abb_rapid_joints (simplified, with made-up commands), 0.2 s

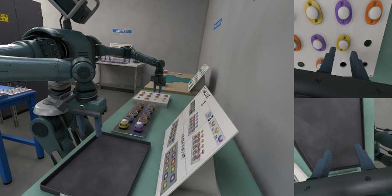R joints 107 103 -110 130 -90 86 -51, 282 -395 131, 2 11 -99, -98 21 0, 50. L joints 88 50 -99 78 -89 79 -87, 531 332 86, -1 0 -100, 91 -42 -1, 32. Torso joints 439. Base. Camera 468 -856 414, -1 95 -31, 100 3 7
T_ROB_R: MoveAbsJ [106.6,103.4,-110.0,129.5,-90.5,85.5,-51.2], v10, fine, tool0;
T_ROB_R: g_MoveTo 50.5;
T_ROB_L: MoveAbsJ [87.8,50.1,-99.5,78.3,-88.8,79.2,-86.5], v10, fine, tool0;
T_ROB_L: g_MoveTo 32.1;
Set_torso [438.9];
Set_base [0.0,0.0,0.0];

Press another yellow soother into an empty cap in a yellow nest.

T_ROB_L: MoveAbsJ [87.6,50.2,-99.5,77.7,-89.1,79.0,-87.2], v40, fine, tool0;
Set_base [-0.1,0.2,0.0];
